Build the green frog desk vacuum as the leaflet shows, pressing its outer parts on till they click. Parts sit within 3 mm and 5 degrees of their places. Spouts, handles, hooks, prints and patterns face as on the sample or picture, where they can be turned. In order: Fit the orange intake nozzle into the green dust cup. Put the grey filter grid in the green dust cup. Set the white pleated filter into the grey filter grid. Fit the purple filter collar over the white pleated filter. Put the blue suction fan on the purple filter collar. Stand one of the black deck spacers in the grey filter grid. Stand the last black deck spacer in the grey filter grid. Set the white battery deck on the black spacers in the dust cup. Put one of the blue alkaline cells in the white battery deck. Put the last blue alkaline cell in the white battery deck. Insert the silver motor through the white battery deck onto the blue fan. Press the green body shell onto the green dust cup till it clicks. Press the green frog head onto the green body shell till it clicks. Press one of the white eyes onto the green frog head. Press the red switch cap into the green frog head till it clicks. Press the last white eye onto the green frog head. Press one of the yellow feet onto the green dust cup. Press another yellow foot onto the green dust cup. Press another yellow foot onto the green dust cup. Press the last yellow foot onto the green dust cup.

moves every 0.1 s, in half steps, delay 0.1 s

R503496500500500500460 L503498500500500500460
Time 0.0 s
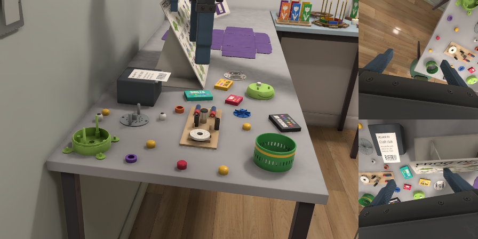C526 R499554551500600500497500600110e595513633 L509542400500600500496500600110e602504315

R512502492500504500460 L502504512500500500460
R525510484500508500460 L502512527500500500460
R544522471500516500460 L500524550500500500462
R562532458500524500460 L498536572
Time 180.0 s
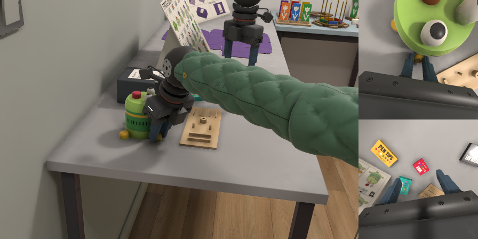C526 R549591526500600499566499425081e601494634 L492615460475593528575500566021e579548342

L503516497
L503522497
L502528499e493512514
L502532499
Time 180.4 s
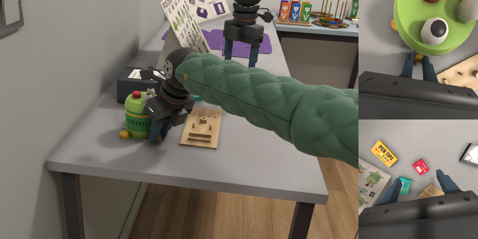C526 R549591526500600499566499425081e601494633 L492615459474592529575500566020e579549341

L502534499
hold
hold
hold
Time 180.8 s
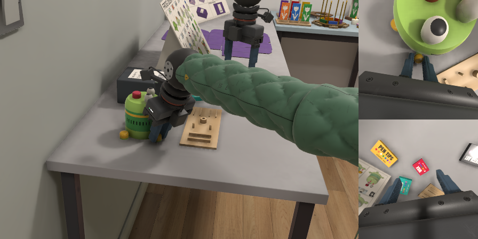C526 R549591526500600499566499425081e601494633 L492616459474592529575500566021e579548341

L502516499
L502502499497500497510
L502500499497500497505
L503498500
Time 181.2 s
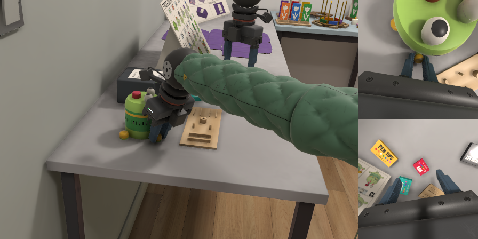C526 R548591526500600499566499425081e601494633 L491616459475593529575500566029e579548342

hold
L506492498
L509480492
L512462487499500498500
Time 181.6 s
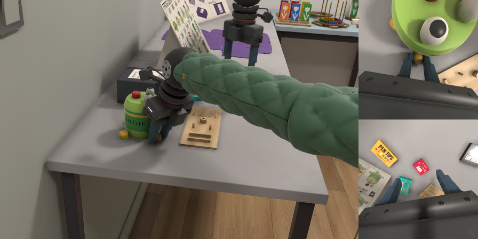C526 R549591526500600499566499425081e601494634 L492614459475593528575500566026e579547341

L518442475492500494500
L524426464485500489540e495448497
L530418451481500484540
L530414443480500483540
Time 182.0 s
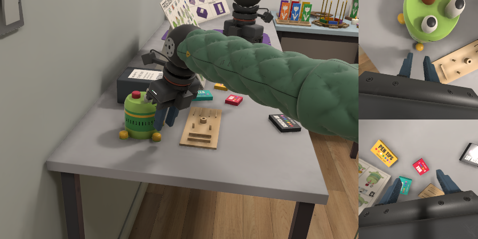C526 R549591526500600499566499425081e601494634 L496602453481596521575501566027e580540339

L530418443482500481540
L527420443482500481520
Re489504493 L524428445481500484500e500454500
L522440452484500487500e500462500
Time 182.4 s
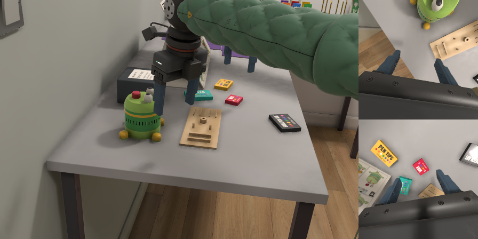C526 R549591526500600499566499425081e601494634 L502585441493600507575500566080e581528336

L517456465489500491500e497476505
L512470477494500492500
L508486488496500495500
hold
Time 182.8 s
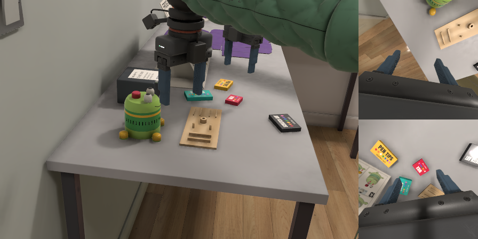C526 R549591526500600499566499425081e601494634 L505577434500600500575500566080e582521334

hold
hold
hold
hold
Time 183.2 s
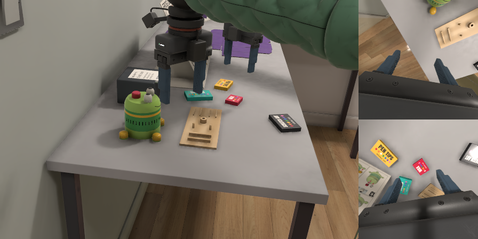C526 R549591526500600499566499425081e601494634 L505577434500600500575500566080e582521334

hold
hold
hold
hold
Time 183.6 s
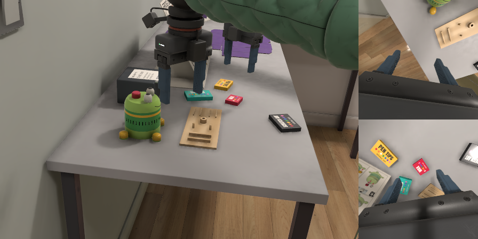C526 R549591526500600499566499425081e601494634 L505577434500600500575500566080e582521334

done
